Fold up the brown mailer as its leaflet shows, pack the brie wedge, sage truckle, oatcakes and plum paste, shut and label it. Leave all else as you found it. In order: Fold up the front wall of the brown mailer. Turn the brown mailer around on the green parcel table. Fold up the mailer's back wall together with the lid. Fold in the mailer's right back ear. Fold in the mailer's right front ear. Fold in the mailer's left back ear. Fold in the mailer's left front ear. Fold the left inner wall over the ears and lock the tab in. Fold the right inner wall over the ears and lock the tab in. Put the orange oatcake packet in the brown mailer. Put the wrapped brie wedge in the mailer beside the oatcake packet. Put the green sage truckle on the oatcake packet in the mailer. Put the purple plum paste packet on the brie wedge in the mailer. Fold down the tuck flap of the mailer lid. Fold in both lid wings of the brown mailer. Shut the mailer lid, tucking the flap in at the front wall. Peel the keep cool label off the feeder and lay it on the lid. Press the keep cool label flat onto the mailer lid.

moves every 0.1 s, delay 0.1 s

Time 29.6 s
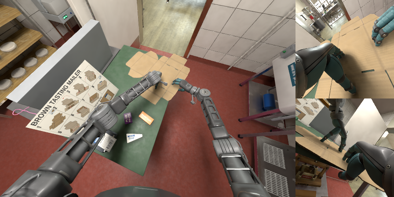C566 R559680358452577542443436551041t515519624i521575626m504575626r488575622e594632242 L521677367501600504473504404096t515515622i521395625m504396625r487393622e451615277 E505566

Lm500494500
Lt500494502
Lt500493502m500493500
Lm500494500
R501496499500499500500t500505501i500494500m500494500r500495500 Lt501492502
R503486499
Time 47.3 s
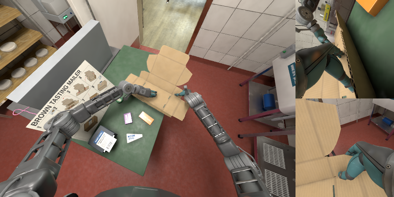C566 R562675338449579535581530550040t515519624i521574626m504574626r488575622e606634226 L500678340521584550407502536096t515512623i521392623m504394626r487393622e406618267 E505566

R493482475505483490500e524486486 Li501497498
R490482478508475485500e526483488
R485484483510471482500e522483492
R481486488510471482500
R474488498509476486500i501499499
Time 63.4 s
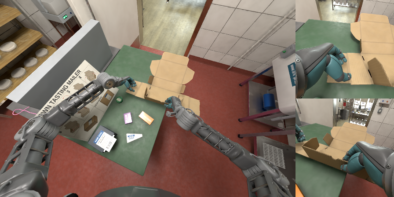C566 R534656310460590517530495595000t516541623i522553625m504554625r488554621e618625222 L474661343556580477498473404040t515481624i521426625m504426626r488425622e388612260 E505566

R506493501495500502500 L481493502476467501500
L481495502477467501500
L482504503478468501500
L484516502479472501500
L492533500486482500500
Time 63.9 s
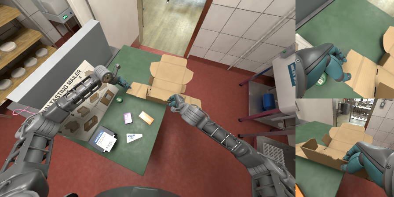C566 R536654310458590512529501596000t516541623i522553625m504554625r488555621e621621224 L465659344567572482547440435040t515481624i521426625m504426626r488425622e389610262 E505566

L503543498e510512500
L516534493
L522514492
L516502494
Rt500529485m501490495r501495498 L507502496
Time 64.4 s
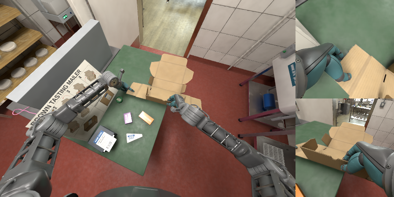C566 R536654310458590512529501596000t516541623i522553625m504554625r488555621e620621224 L469672342569570484553435446041t516481624i521425625m504426626r488426621e394615263 E505566

L503502497500500500500i501501500
L502502498t498499501
hold
R498501501 L501501499r500498500
R489507503503498499500 L495496503502502500500t498499500i500502500
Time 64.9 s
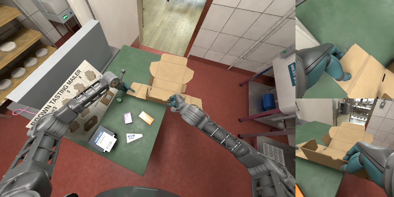C566 R536654310458590511529501596000t516541624i522553625m504554625r488554621e621621224 L470672342569570484554435446041t516481625i521424625m504426626r488426621e395615263 E505566

R478514506507495498500 L488489508505504499500r499498500
R471519508509494497500 L482484511506504499500i500503500
R470519508510494497500 L480483512506504499500i500502500r500501500
R471519508510494497500 L482484512506504498500t501501500
R472518507509494497500 L484484510507505498500t501505500i500496500m500496500r500496500
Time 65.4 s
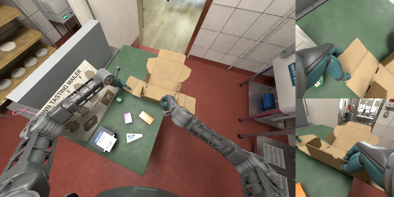C566 R524661314461590520521488597000t516541624i522554625m504553624r488552620e613628226 L463666346569571486550439438039t514480625i521426625m504426626r487425621e391612262 E505566

R476517505508496498500t501529485m500493496r500499500e483512503 L490482503511510498500t501517500i500482500m500484500r500485500
R481514502506498499500e486509501 L497479495516515497500t500517499i500478499m500483499r500484500
R484513500505500499500 L502478490518518496500t500512499i500482498m500488499
R485512500504500499500 L503478489519519496500i500490499r500495500
R490511501 L503481492519519496500i500496499m500499500
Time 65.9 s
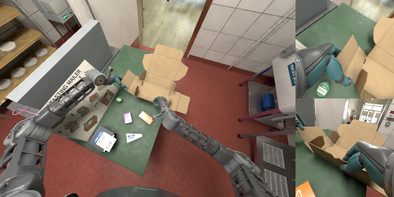C566 R514669316463588529516475596000t517541624i522554625m504552624r488551620e604634226 L460656346570570487530454416077t515497624i521402624m504409625r487409621e383609256 E505566

R495510500 L504486493519519496500i500501500
R498509500 L506491495519519496500i500504500e490497489
Rt503530485i498483492 L505495496518517496500i500505501
L503497498512511498500i501506501
Li501506501
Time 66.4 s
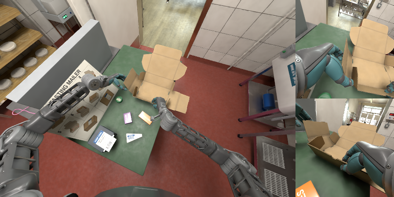C566 R513669316463588531516474595000t517540624i523553625m504552623r488551620e602636226 L463651343570570487498483401078t515498624i520402624m504408625r487407622e377608250 E505566

Li501506501
Li501506501
hold
Li500505501
hold
L498500500i500503501
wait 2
